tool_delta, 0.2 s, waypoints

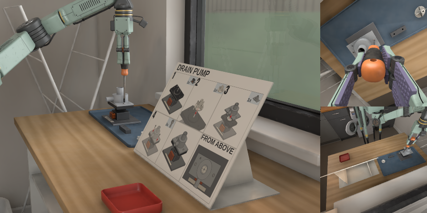R -129 154 1483, 0 100 0, -11 0 -99, 31. Base. Camera 403, 0 22 98, 100 0 0

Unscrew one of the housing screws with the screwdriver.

R500502500500500560470 B500500500
